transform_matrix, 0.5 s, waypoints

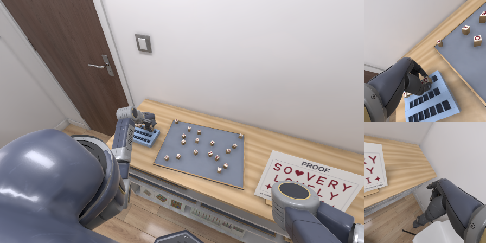R 334 -444 257, 0 0 -100, 68 -73 0, 72, tips 15 -12 123, 15 106 124, 6 44 75, -10 40 66, -22 39 60. L 473 484 51, 0 0 -100, -98 -19 0, 6, tips 15 -32 124, 16 -60 126, 6 -44 64, -10 -41 58, -22 -41 52. Base. Head 32 47. Camera 101 43 701, 58 36 -73, 53 -85 0
right matrix: 0.731 0.682 -0.002 0.334 0.682 -0.731 0.000 -0.444 -0.001 -0.002 -1.000 0.257; gripper: 0.072; thumb: 0.015 -0.012 0.123; index: 0.015 0.106 0.124; middle: 0.006 0.044 0.075; ring: -0.010 0.040 0.066; little: -0.022 0.039 0.060
left matrix: 0.192 -0.981 -0.001 0.473 -0.981 -0.192 0.000 0.484 0.000 0.001 -1.000 0.051; gripper: 0.006; thumb: 0.015 -0.032 0.124; index: 0.016 -0.060 0.126; middle: 0.006 -0.044 0.064; ring: -0.010 -0.041 0.058; little: -0.022 -0.041 0.052
base: 0.000 0.000 0.000
head: 0.560 0.821

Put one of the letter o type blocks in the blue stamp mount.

right matrix: 0.731 0.682 -0.002 0.334 0.682 -0.731 0.000 -0.444 -0.002 -0.002 -1.000 0.257; index: 0.016 0.106 0.124; ring: -0.010 0.041 0.067; little: -0.021 0.040 0.061
left matrix: 0.193 -0.981 -0.001 0.473 -0.981 -0.193 -0.001 0.484 0.000 0.001 -1.000 0.047; gripper: 0.000; thumb: 0.016 -0.038 0.123; index: 0.016 -0.054 0.124; ring: -0.010 -0.042 0.058; little: -0.021 -0.041 0.053
